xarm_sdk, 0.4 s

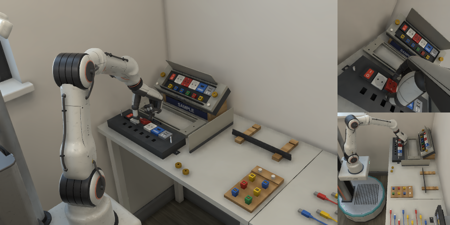R 544 278 65, -21 0 -98, 98 0 -21, 29, tips 22 31 177, 22 102 178, 9 62 105, -14 57 94, -30 56 84. Base. Camera -303 -835 929, 57 64 -52, 71 -70 -8
arm.set_servo_cartesian([544.0, 278.3, 64.9, -167.9, 0.0, 89.8])
arm.set_gripper_position(180)
arm.move_thumb(21.7, 31.5, 176.8)
arm.move_index(21.8, 101.5, 178.2)
arm.move_middle(8.6, 61.8, 105.4)
arm.move_ring(-13.8, 56.8, 93.8)
arm.move_little(-30.1, 55.8, 84.3)
base.move(0.0, 0.0, 0.0)

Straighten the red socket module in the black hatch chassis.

arm.set_servo_cartesian([544.0, 278.6, 64.5, -168.0, 0.0, 89.7])
arm.set_gripper_position(53)
arm.move_thumb(21.6, 39.4, 175.9)
arm.move_index(21.9, 92.7, 177.5)
arm.move_middle(8.4, 62.2, 105.1)
arm.move_ring(-13.8, 56.8, 92.8)
arm.move_little(-30.0, 55.5, 84.7)
